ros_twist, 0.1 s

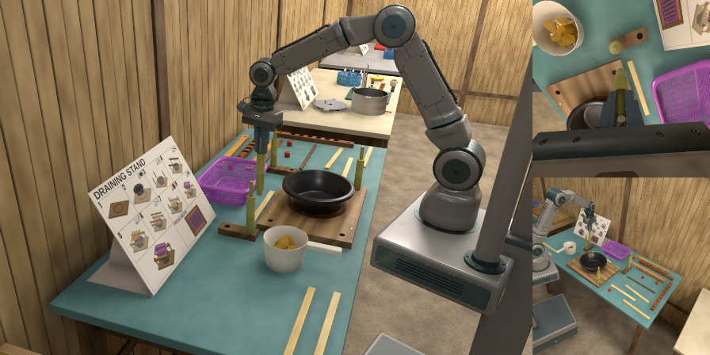R 568 172 273, 0 0 -100, 100 9 0, 11. Base. Camera -190 1154 771, 54 -72 -43, -79 -61 4

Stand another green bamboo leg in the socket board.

twist: {linear: {x: -0.056, y: -0.083, z: -0.185}, angular: {x: 0.00, y: 0.00, z: 0.00}}
gripper: {position: 0.000}
cmd_vel: {linear: {x: 0.000, y: 0.000}, angular: {z: 0.00}}
